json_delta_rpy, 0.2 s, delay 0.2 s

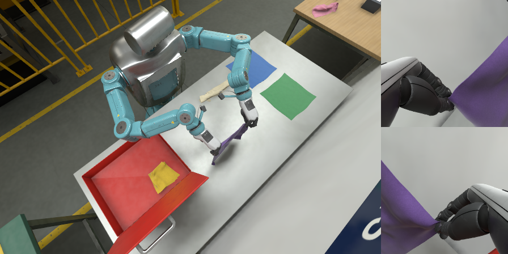R 682 -74 271, 24 0 -97, 96 12 24, 0, tips 16 48 123, 23 55 127, 4 43 123. L 687 128 272, 25 -1 -97, -96 17 -24, 0, tips 12 -42 125, 21 -48 125, 6 -50 127. Base. Camera 800 -259 1039, -33 21 -92, 62 78 -4

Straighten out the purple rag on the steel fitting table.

{}
